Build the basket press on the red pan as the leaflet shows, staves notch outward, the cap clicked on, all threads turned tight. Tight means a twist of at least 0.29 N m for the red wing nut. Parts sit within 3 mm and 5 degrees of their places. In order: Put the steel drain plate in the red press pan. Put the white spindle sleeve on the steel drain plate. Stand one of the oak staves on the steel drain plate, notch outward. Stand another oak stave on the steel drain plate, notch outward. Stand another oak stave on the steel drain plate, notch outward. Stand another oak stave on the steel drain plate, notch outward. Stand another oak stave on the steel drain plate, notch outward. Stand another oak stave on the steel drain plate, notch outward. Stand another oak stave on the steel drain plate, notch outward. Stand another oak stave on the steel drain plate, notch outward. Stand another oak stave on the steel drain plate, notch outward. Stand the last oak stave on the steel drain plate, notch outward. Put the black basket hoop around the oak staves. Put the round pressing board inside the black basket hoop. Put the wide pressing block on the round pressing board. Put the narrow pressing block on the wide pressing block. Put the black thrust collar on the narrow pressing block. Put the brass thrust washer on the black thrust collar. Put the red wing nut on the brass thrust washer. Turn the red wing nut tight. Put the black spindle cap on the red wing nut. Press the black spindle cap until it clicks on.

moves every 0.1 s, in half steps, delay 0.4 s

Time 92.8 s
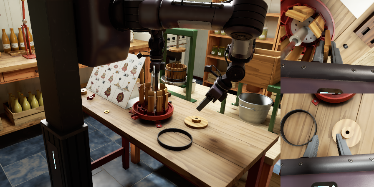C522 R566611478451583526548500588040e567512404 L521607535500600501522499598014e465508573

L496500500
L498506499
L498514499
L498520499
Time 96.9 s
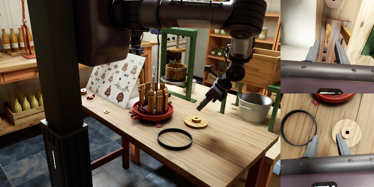C522 R566611478451583526548500588040e568511404 L493604610500600499573501569035e430501588

L496502500
L497516498499500497500
L499532497
L498552499
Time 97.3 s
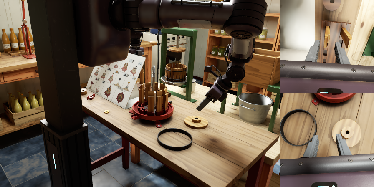C522 R566611478451583526548500588040e568511404 L493606611499600500574500567035e430502588

L498564499
L497552498e515540497
L498532499500500500466e507532500
Re504504505 L496514500
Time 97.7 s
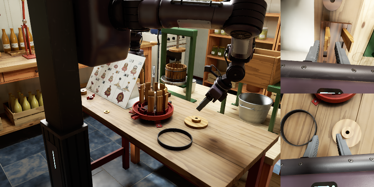C522 R566611478451583526548500588040e568511404 L493611611500600500574500567035e430504589

Le505508499
hold
L495504497500500500500
hold
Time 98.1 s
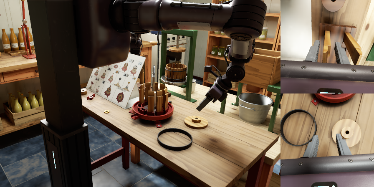C522 R566611478451583526548500588040e567513404 L492622611500600499574500567035e433511588

hold
L498500499
L498496499
L497482501
L498464499
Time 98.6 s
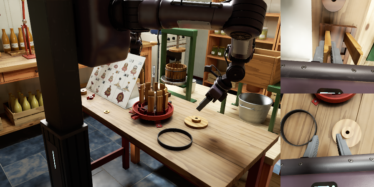C522 R566611478451583526548500588040e567512404 L493621611500600500574500567014e432512588

L502432497
L507404495500502500500
L530388488500514500500
L554386476499530502500e541440485
L570392460499550502500
